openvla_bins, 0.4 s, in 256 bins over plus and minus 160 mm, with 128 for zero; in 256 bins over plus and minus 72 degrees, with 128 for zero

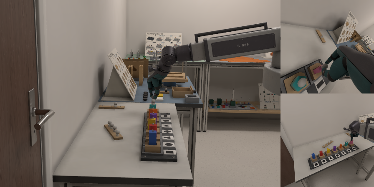R 64 12 1764, 2 98 20, -47 -17 86, 0, tips 16 34 121, 15 65 123, 7 33 71, -8 29 65, -17 31 57. Base. Camera 504, 2 -98 -22

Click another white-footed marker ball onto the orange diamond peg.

116 88 131 128 117 126 33 127 121 129 128 132 128 127 129 134 127 129 134 127 128 134 128 128 128
